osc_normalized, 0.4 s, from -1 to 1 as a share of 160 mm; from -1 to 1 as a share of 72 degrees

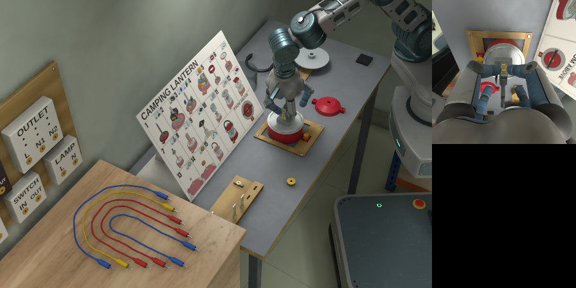R 481 -43 104, -9 -14 -99, 25 -96 12, 53, tips 0 -21 157, 21 0 158, 0 51 158, -51 0 157. Base. Camera 673 1286 1370, 1 -68 -73, -100 2 -3

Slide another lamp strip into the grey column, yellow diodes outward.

[0.000, 0.000, 0.000, 0.000, 0.000, 0.000, 0.19, 0.000, -0.074, -0.001, 0.064, 0.000, 0.001, 0.000, 0.000, 0.000, 0.000, 0.000, 0.000, 0.000, 0.000, 0.000]
